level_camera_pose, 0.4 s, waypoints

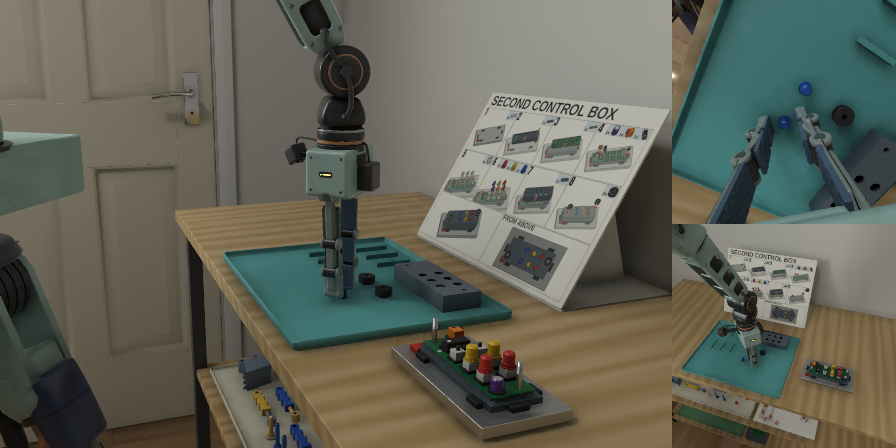R 7 305 926, 0 100 0, 41 0 91, 29. Base. Camera 338, 0 24 97, 100 0 0
R502576481500600500541500591029 B500500500

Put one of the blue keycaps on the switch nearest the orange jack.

R502576481500600500541501591000
